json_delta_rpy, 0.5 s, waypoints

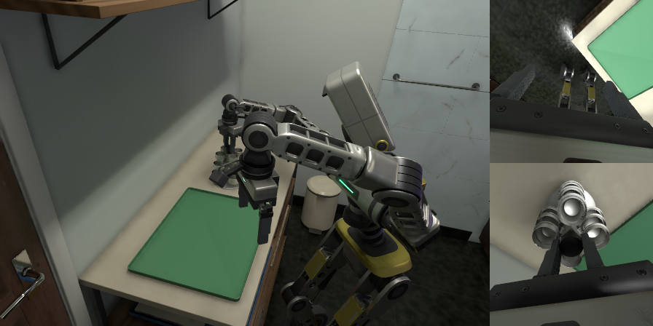R 326 -539 173, 0 0 -100, -37 93 0, 32. L 494 177 402, 0 0 -100, 0 -100 0, 110. Base. Camera 706 674 869, -30 -80 -52, -94 33 5

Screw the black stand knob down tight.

{"right": {"position": {"x": -0.6, "y": -0.9, "z": 2.0}, "rotation": {"roll": 0.0, "pitch": 0.4, "yaw": -1.4}, "grip": 0.53}, "left": {"position": {"x": 0.5, "y": -0.8, "z": -0.2}, "rotation": {"roll": 0.1, "pitch": 0.1, "yaw": 0.0}}, "base": {"forward": 0.1, "left": 0.1, "turn_left": 0.0}}
